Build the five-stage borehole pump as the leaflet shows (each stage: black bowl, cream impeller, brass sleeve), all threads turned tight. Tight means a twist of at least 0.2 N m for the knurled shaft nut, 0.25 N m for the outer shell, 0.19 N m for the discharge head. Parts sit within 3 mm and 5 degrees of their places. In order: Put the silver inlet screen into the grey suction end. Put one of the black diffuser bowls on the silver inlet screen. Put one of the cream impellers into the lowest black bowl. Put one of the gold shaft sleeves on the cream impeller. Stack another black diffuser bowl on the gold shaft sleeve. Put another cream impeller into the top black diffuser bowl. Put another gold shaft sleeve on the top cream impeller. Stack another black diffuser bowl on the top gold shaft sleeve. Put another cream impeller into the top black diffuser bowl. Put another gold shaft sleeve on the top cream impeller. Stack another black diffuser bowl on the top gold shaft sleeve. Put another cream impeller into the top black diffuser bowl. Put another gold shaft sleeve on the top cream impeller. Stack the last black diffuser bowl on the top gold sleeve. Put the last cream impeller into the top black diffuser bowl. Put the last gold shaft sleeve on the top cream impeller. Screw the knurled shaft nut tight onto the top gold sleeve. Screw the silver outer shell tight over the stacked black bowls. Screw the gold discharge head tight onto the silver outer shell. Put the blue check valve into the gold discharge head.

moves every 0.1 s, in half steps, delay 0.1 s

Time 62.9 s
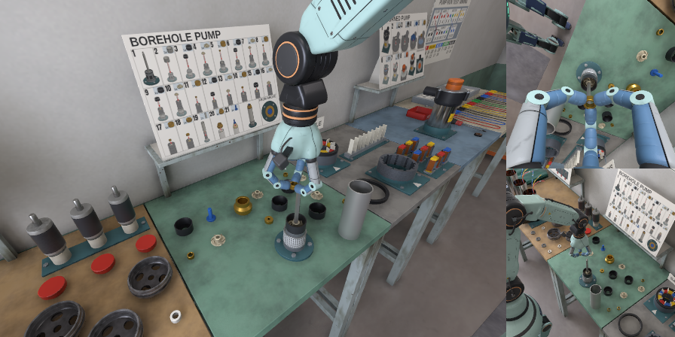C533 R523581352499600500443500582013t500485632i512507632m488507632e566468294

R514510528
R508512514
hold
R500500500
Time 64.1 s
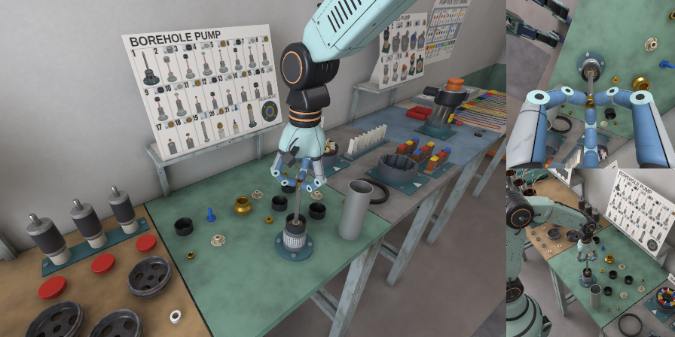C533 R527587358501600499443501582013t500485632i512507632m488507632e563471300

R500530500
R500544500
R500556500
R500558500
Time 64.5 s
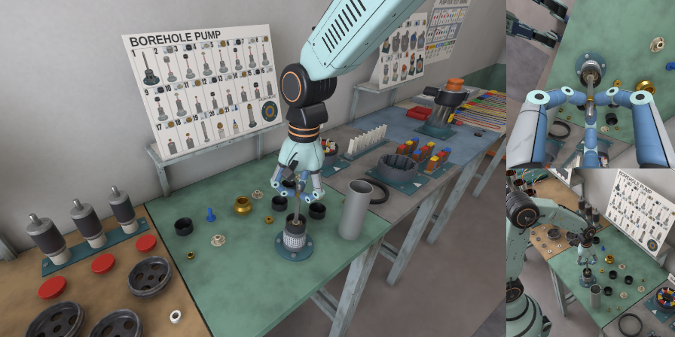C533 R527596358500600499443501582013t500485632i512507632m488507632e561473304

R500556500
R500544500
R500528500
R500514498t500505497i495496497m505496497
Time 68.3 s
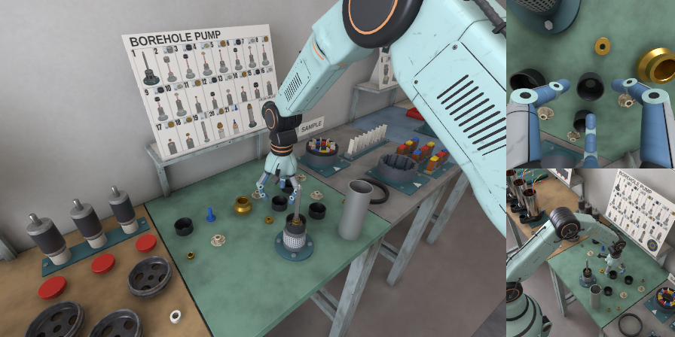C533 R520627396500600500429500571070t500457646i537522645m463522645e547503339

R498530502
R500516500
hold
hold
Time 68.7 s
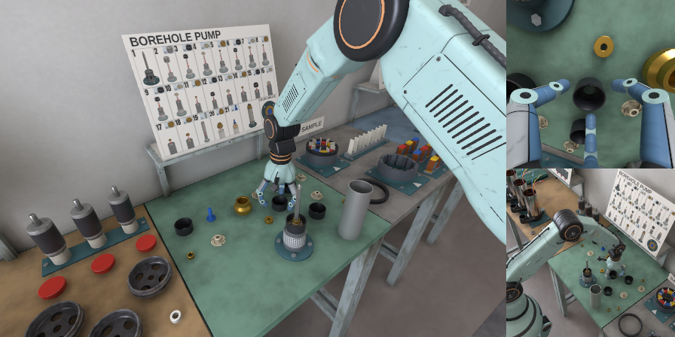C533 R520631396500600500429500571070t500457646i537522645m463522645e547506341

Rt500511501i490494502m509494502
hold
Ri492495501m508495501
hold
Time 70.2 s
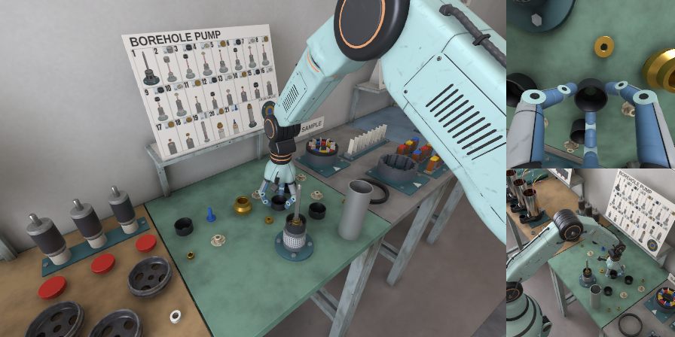C533 R520630396500600500429500571048t500468646i528516646m472516646e547505341

R502438494t500500501i497498500m504499500
R504420488i497498500
R506408476t500500499
R505400468
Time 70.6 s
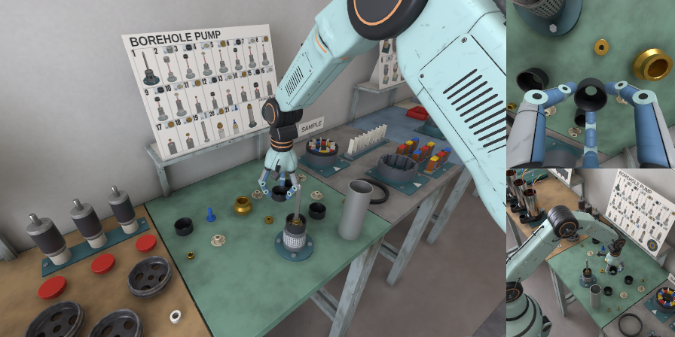C533 R521618395500600500429500571048t500468648i528516647m473516647e549498335

R507402458
R509404450
R511410442
R511416436
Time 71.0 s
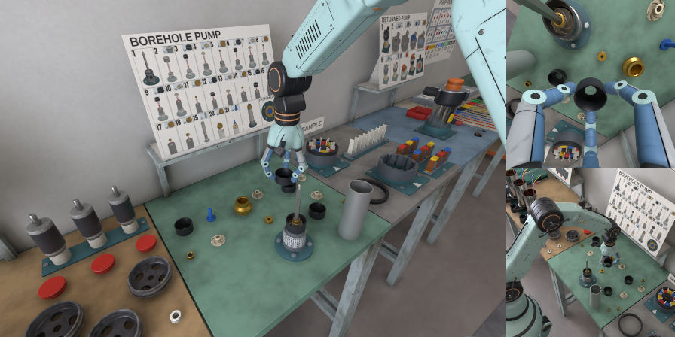C533 R522596386499600500429499571048t500467647i528515647m473516647e555483321

R511420428
R513426424
R515444426
R513460432
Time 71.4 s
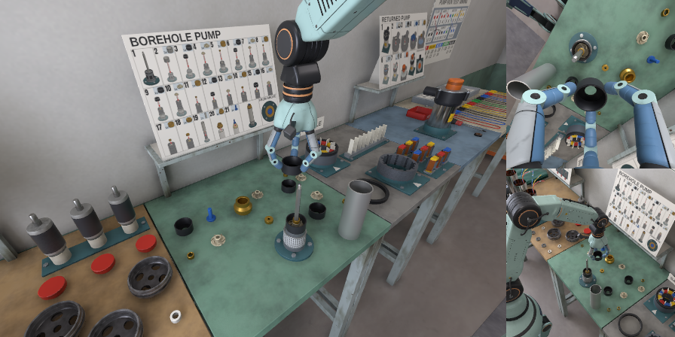C533 R525578371499600501429499571048t500467647i528515647m473516647e562472304

R509484448
R503506468
R502510486
R500504496
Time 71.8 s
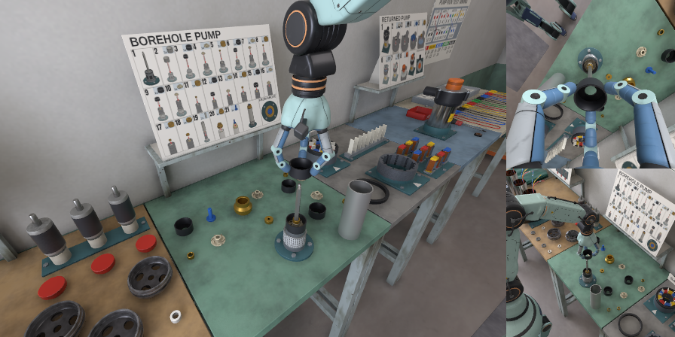C533 R527573359500600500429500571048t500467647i528515647m473516647e567468294

hold
hold
hold
R500520500
R500542498
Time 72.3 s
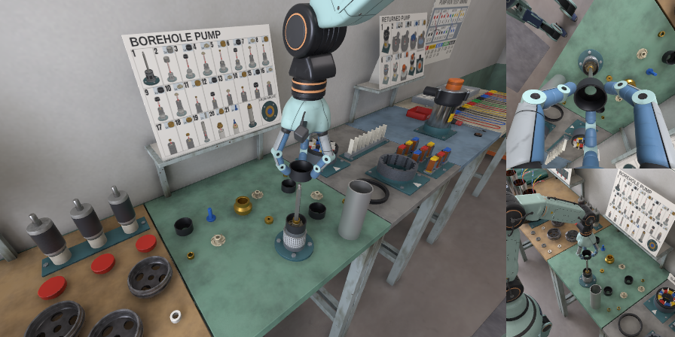C533 R527574359500600500429500571048t500467647i528515647m473516647e567468294

R500560498
R500572500
R500582500
R500584500
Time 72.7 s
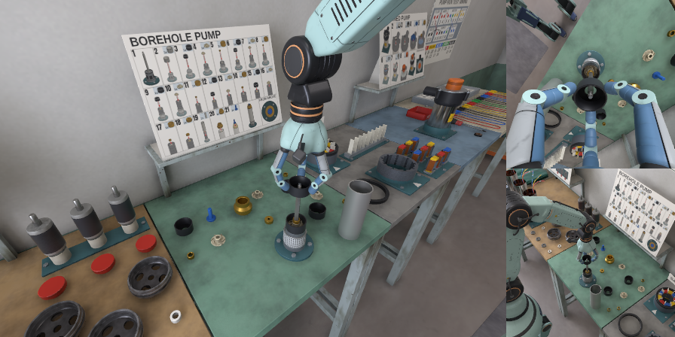C533 R527589358500600499429500571048t500467647i528515647m473516647e562472302

R500576500
R500562500
R500546500
R500530500
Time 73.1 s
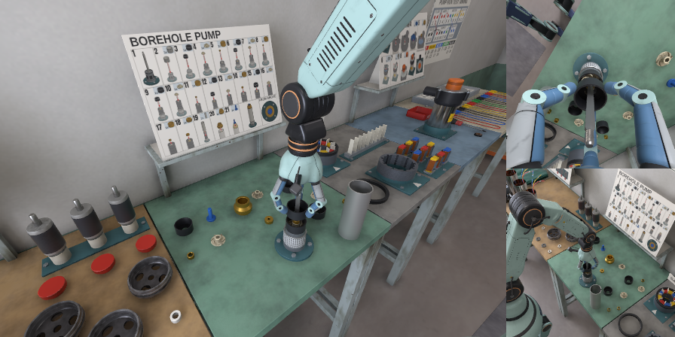C533 R527603358500600499429501571048t500467647i528515647m473516647e558476309

R500516500
hold
hold
Rt500489500i510506500m490506500
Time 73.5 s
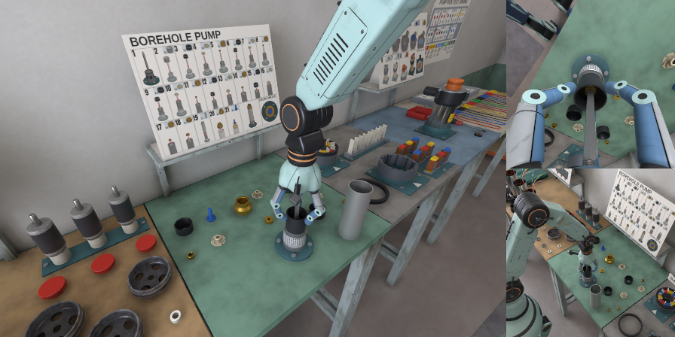C533 R527608358500600500429500571048t500467647i528515647m473516647e556477312

Rt500480499i512507500m488507500
Ri512507500m487507500
Rt500495499i508505499
Rt500504500i502502499m497501499
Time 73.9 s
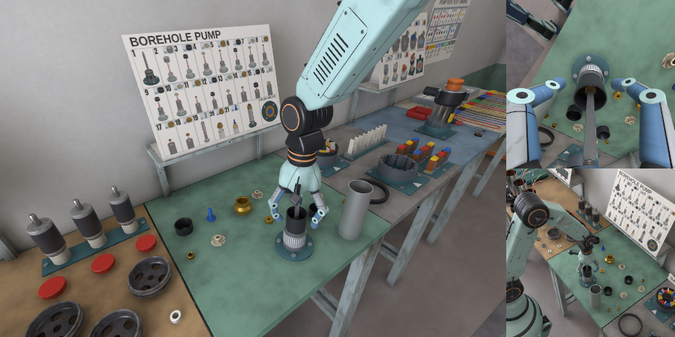C533 R527608358500600500429500571078t500449646i539522647m461523647e556477312

Ri499500500m500500499
hold
Rt500502500
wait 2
R500472500t500507494i490494487m512493486
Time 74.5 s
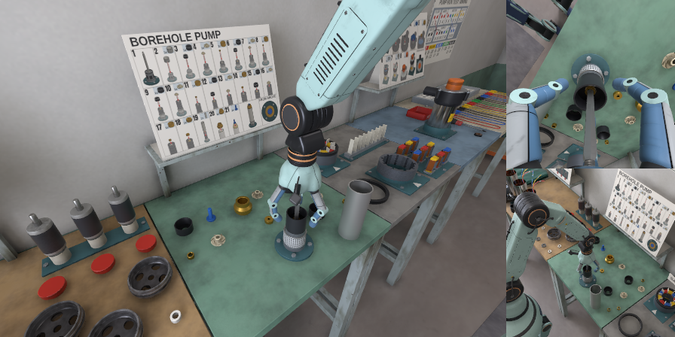C533 R527608358500600500429500571075t500455646i539522647m460523646e556477312

R500442500t500511490i489494487
R500420498t500511489i493496492m507496493
R500408500t500510496i494497500m505497500
R500402502500500498500t500498501i499500498m500500499
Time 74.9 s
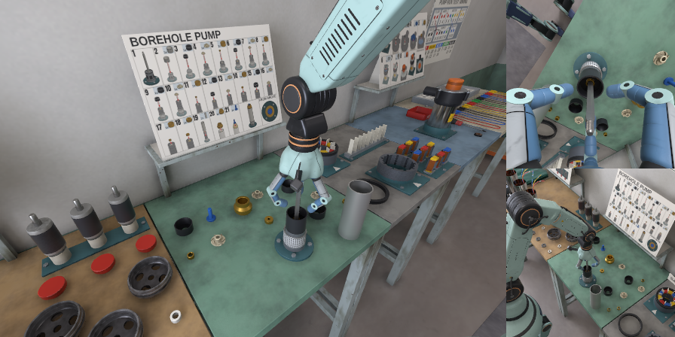C533 R527597358500600500429500571051t500466637i529516635m472516634e560473305

R496406510500502498500t500498499i499500496
R481446540t500499496
R467490573498504500500t500505497i495497498m505497497
R461530585498504500500t500501498i501500500m500500499
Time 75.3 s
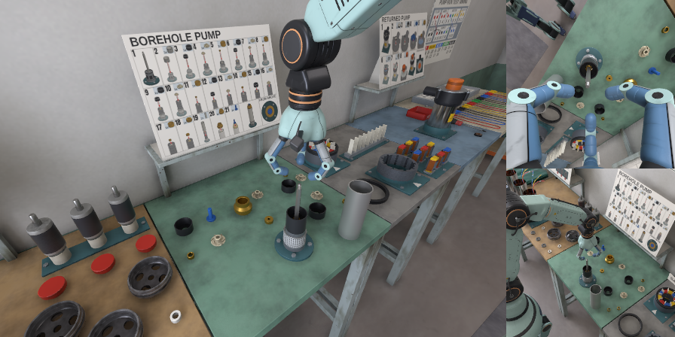C533 R525578362500600501430500571048t500467635i527516633m472516633e564470299

R463552581500504500500t500500499
R467562573502506500500
R467566571502506500500
R467568571502506502500
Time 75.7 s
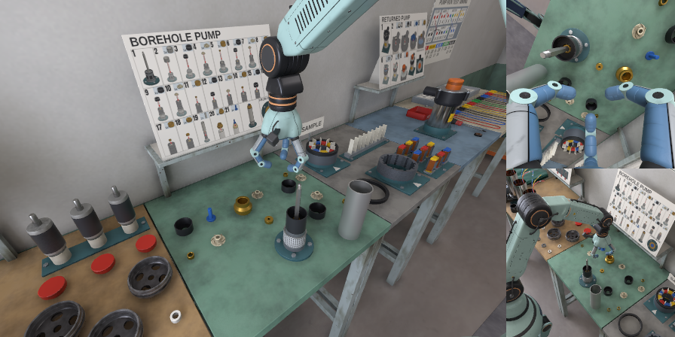C533 R516589382501600499433501574047t500468633i527516633m473516632e553483320

R469572571502506502500
R471574566502506500500
R471576566502506500500
R471578562502504502500
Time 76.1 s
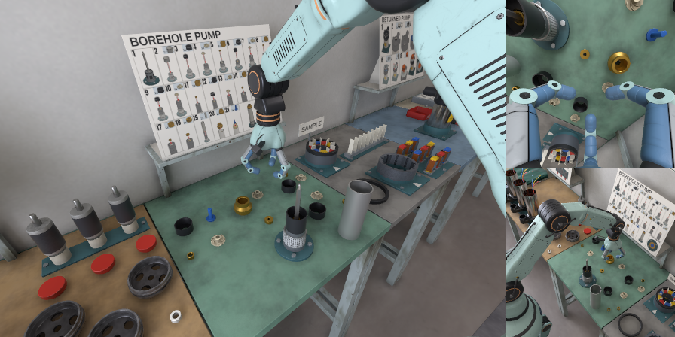C533 R510605396501600499437501577047t500468633i528516633m473516632e545498334

R473580560502504502500
R477572550502504502500
R483564538
R488550524
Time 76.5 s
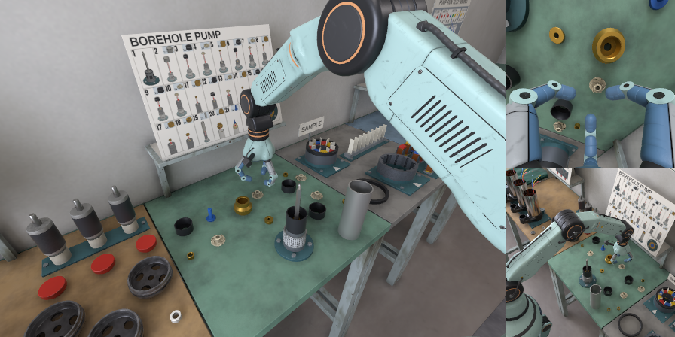C533 R505619408500600499439501579048t500468633i528516633m473516632e541512343

R492538516502502500500
R496520508
hold
hold
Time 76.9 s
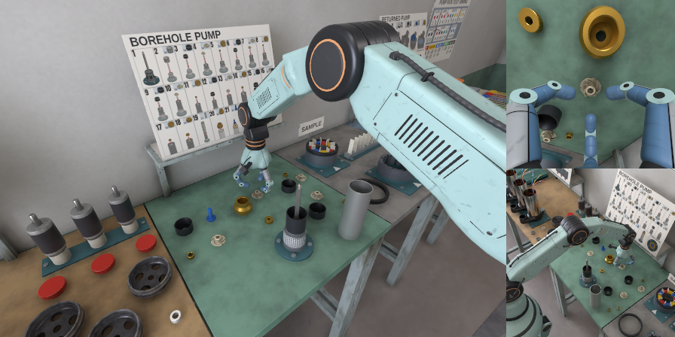C533 R503628412500600499440501580048t500468633i528516633m473516632e539520346

hold
hold
R500524500
R500548500
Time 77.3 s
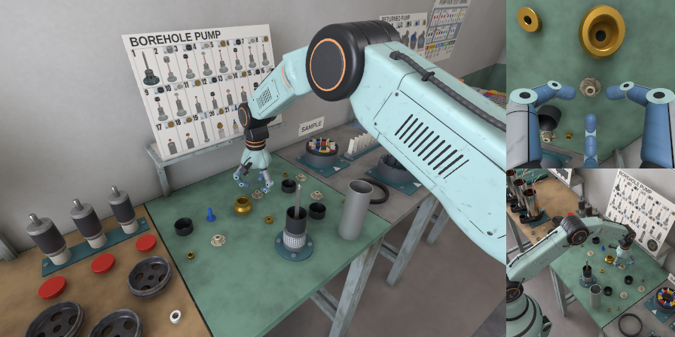C533 R503628412500600500440500580048t500468633i528516633m473516632e539520346

R500550502
R500536502
R500518500
hold
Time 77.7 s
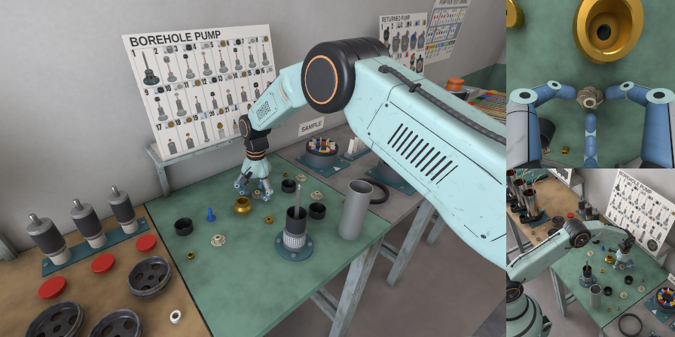C533 R503637412500600500440501580048t500468633i528516633m473516632e538526348

hold
Rt500504500i496498500m504498501
hold
Ri496498500m504498500
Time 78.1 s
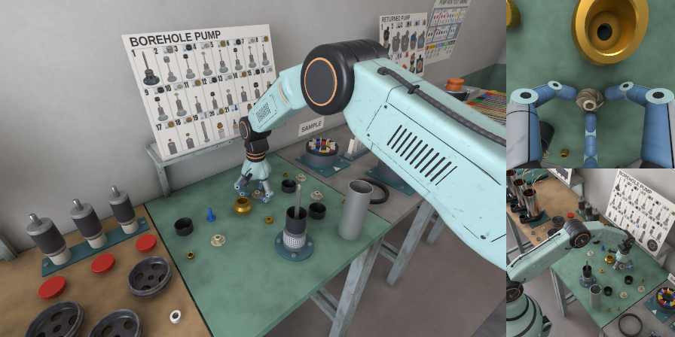C533 R503638412500600500440500580044t500470633i526515633m474515633e538526348

Rt500506500i496498500m505497500
Rt500506500i496498500m505497500
Ri496498500
Rt500500499i498499499m502499499
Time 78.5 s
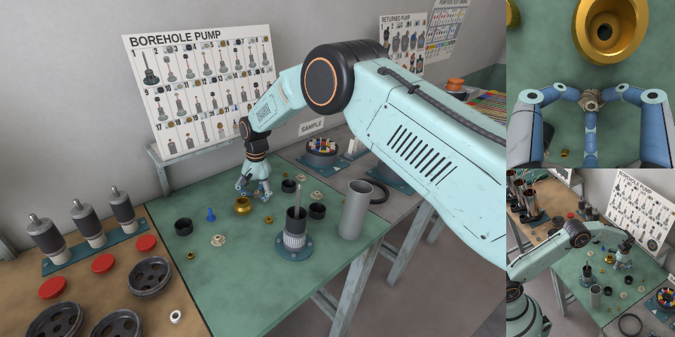C533 R503638412500600500440500580035t500475633i522513633m478513633e538526348

Rt500501498i495497497m505497497
R500502500t500504497i493496496m507495495
Rt500505497i493496496m507496495
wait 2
R500484500m507497497
R500464498
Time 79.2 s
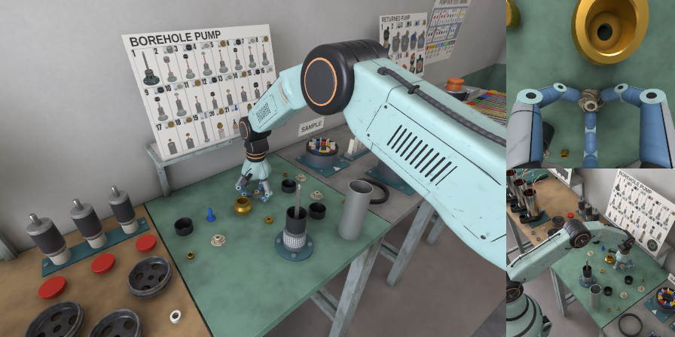C533 R503637412500600500440500580033t500475632i522512632m479512632e538526348

R502444494
R506432488
R512420478
R515412466500502500500
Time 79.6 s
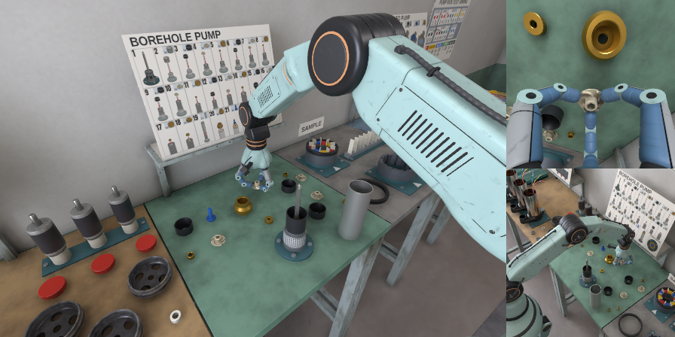C533 R504625410500600500440500580033t500475632i522512632m479512632e540518345

R519412456
R523416448498502500500
R527422442498502500500
R529428438498502498500
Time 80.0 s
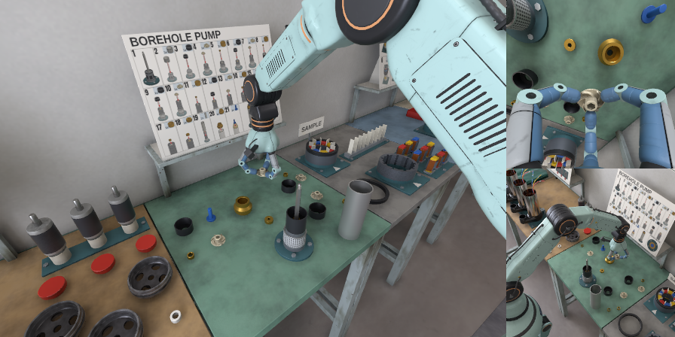C533 R508606400499600500441499581033t500475632i522512632m479512632e545500335

R531432433498502498500
R533436429498504500500
R535440425
R535446425498502498500
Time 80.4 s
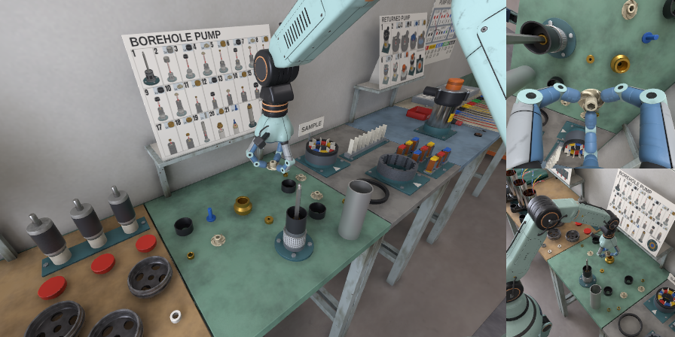C533 R515591385499600501443499582033t500475632i522512632m479512632e552484321

R535452421
R535460421498502498500
R533468425
R529482438
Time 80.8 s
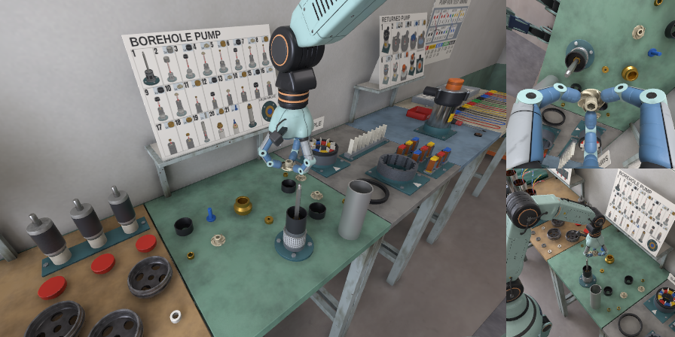C533 R523581367500600501444499583033t500475632i522512632m479512632e561473305

R521498456
R512510474
R504510488
hold
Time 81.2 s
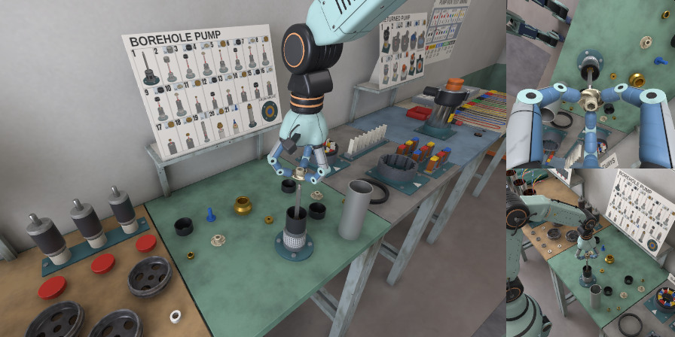C533 R527581359500600500444500583033t500475632i522512632m479512632e565469297

hold
hold
hold
R502516498500502502500
R502532496500504504500
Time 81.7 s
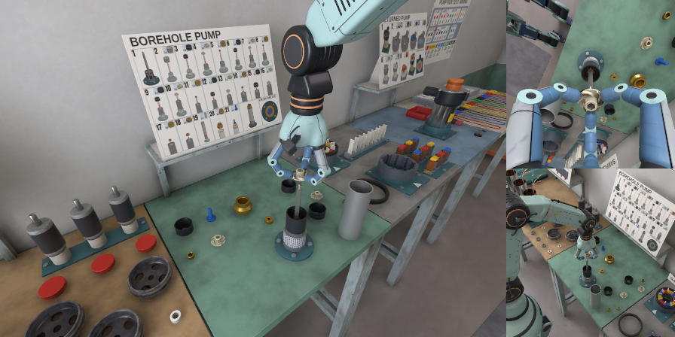C533 R527581359500600500444500583033t500475632i522512632m479512632e565469297

R500534498t500503499i493497496m506496497
R500530500
R500528500
R500528500
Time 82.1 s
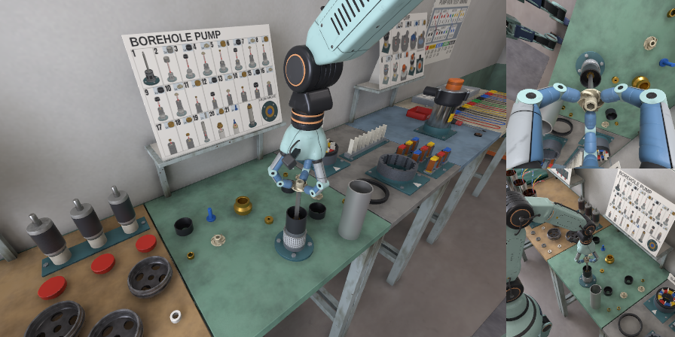C533 R527588358499600500445500584033t500475632i521512632m479512632e564471300

R500536500
R500546500
R500558500
R500562500
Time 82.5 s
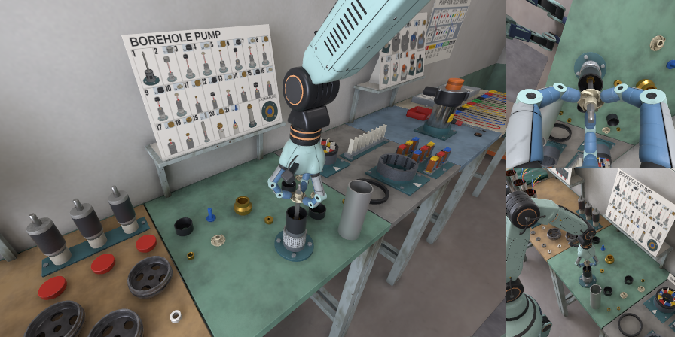C533 R527597358499600500445500584033t500475632i521512632m479512632e561473304

R500552500
R500536500
R500516498
R500504498m507497496
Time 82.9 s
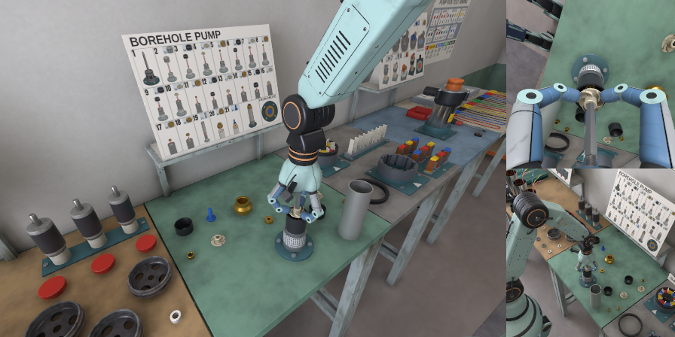C533 R527607358499600500445500584033t500475632i521512632m479512632e557477311

hold
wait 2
R500498500t500502499i497498498m504498498
R500494500t500501500i499500500m501500500
R500478500t500498500i502501500m498501500
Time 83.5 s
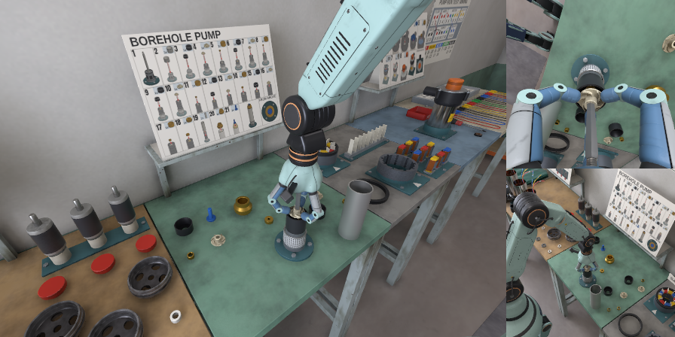C533 R527607358499600500445500584033t500476632i521512632m479512632e557477311

R500460500t500495500i504502500m496502500
R500438498i504502500m495503500
R500424498i503502500
R498416500
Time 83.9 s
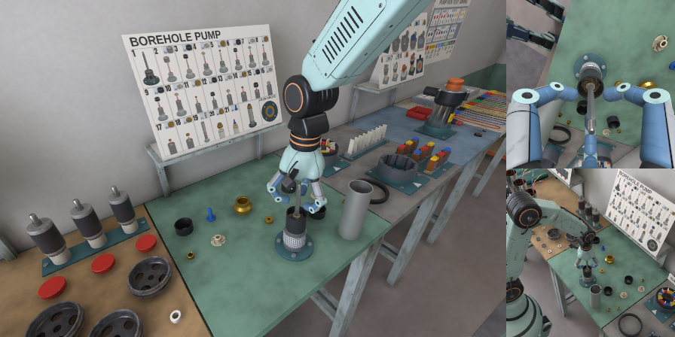C533 R527594358499600500445499584042t500471632i525514632m474514632e562472303

R488422498498496500500
R458458495498484500500
R428500493500470498500
R410530491500458498500
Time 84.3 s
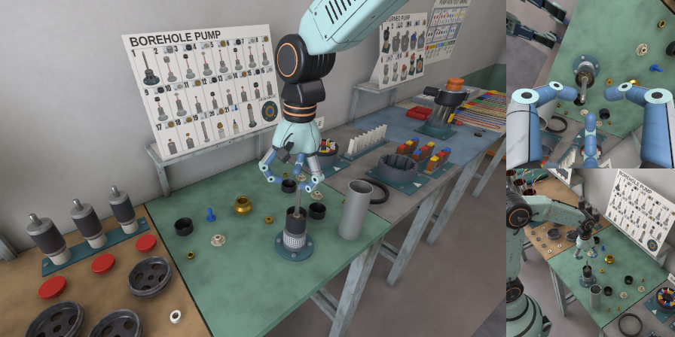C533 R521584357499600500438499579043t500470632i525515632m474515633e564470299

R406544490500450500500
R406552488500442502500
R406554488500438502500i500500501
R410556489500436500500
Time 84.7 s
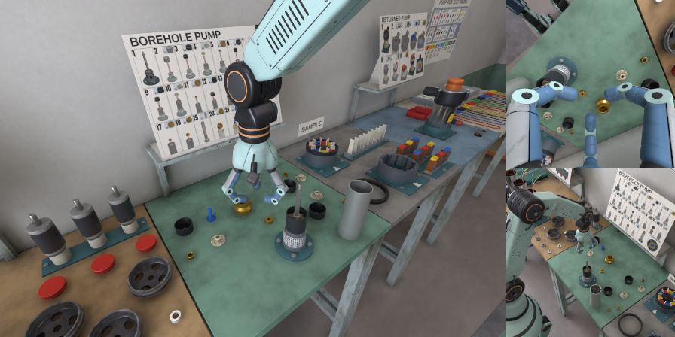C533 R500594355500600499412500548043t500470632i526515632m474515633e552476306

R410560489500434500500
R410562489500436502500
R412562489500438502500
R418564489502442502500
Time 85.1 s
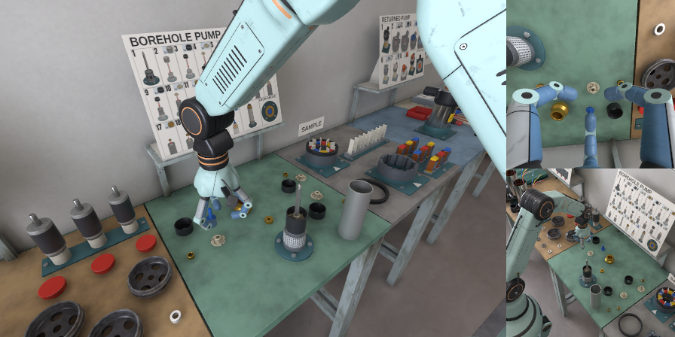C533 R480607352501600499400501501044t500470632i526515633m474515633e536487312

R420566489502446502500
R430564491500456502500
R444558493500468502500
R464548497500482502500
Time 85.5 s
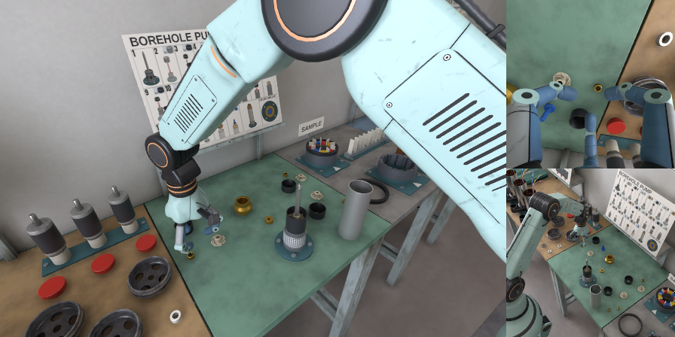C533 R464621350501600499407501464044t500470632i526515633m474515633e522501316

R480536498500492502500
R492520500
R498506500
hold
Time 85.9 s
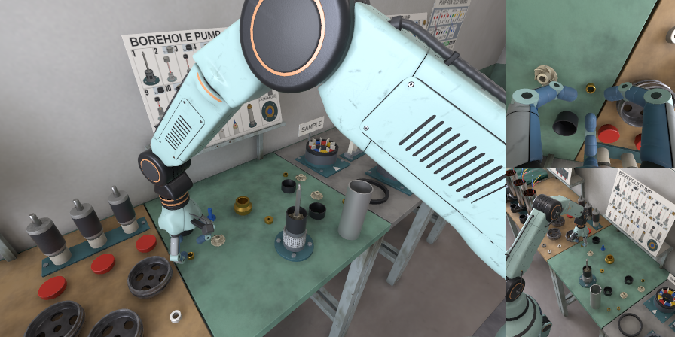C533 R460628350500600499409500458044t500470632i526515633m474515633e517508317

hold
hold
R500524500t500505501i495497500m504498500
R500548500
R500548500t500505500m504498500
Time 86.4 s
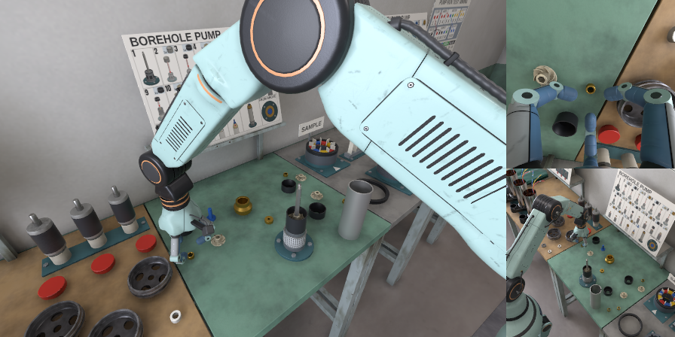C533 R460630350500600499409500458042t500472632i525514633m474515633e516509317

R500534500t500504500i497498500m504498500
R500518500t500500499i497498498m502499499
Rt500505497i490494494m509495495
Rt500501499i496498498m504498498
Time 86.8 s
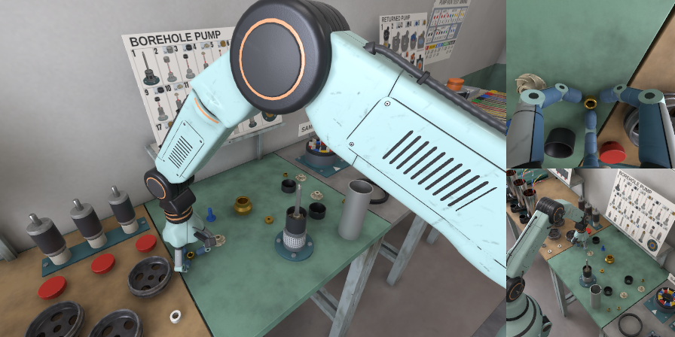C533 R460638349500600499409500459031t500477633i520511633m479512632e514514319

R500500500t500506497i491495495m509495495
Rt500498501i502501502m498501502
Rt500502502i500500503m500500503
Rt500502503i500500504m500500504
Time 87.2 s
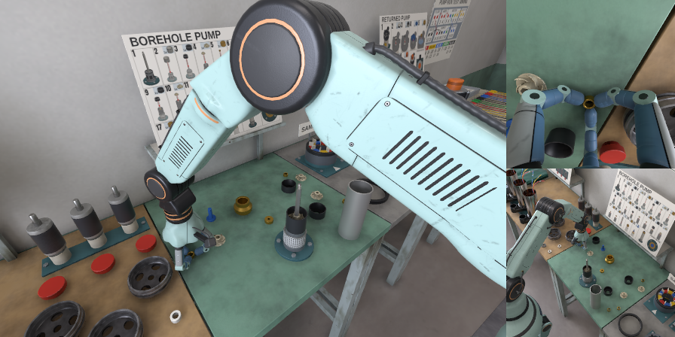C533 R460638350500600499409500459017t500481630i512507628m486508629e514514319

Rt500504501
Rt500505500i497498501m504498501
Rt500505500i496498500m504498500
Rt500500499i499500500m501500500
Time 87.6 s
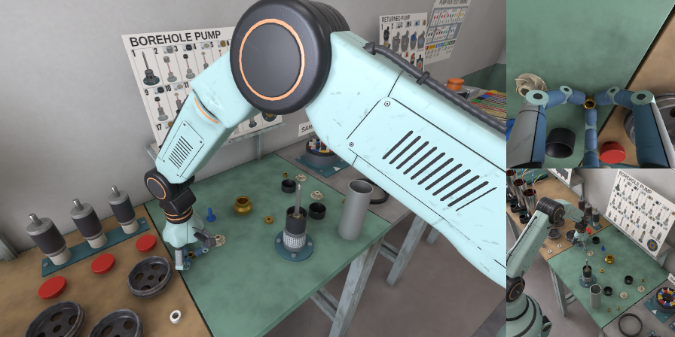C533 R460638350500600499409500459016t500483633i513507633m486508633e514514319

Rt500501498i497498497m503498497
Rt500503497i494496495m505496495
Rt500505497i493496495m507495495
Rm506496496
